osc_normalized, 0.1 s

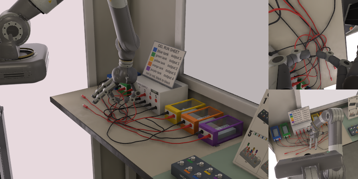R 467 177 876, -11 4 -99, -99 -1 11, 15, tips 0 -21 158, 30 124 157, 0 18 160, -30 125 157. Base. Camera 293 -1493 1590, 13 92 -36, 99 -14 -1

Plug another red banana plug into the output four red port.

[-0.132, 0.138, -0.011, 0.000, -0.010, 0.116, 0.80, 0.000, 0.000, 0.000, 0.000, 0.000, 0.000, 0.000, 0.000, 0.000, 0.000, 0.000, 0.000, 0.000, 0.000, 0.000]
